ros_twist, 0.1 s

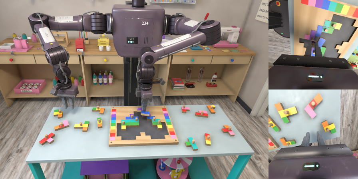R 363 -377 64, 0 1 -100, -18 -98 -1, 24. L 395 18 76, 0 0 -100, 99 11 0, 10. Base. Camera 1133 -96 651, -84 7 -53, 6 100 3

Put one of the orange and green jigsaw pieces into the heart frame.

right_twist: {linear: {x: -0.036, y: -0.172, z: -0.034}, angular: {x: 0.04, y: -0.01, z: 0.05}}
right_gripper: {position: 0.024}
left_twist: {linear: {x: -0.015, y: -0.050, z: -0.042}, angular: {x: 0.02, y: 0.00, z: 0.59}}
left_gripper: {position: 0.000}
cmd_vel: {linear: {x: 0.000, y: 0.000}, angular: {z: 0.00}}
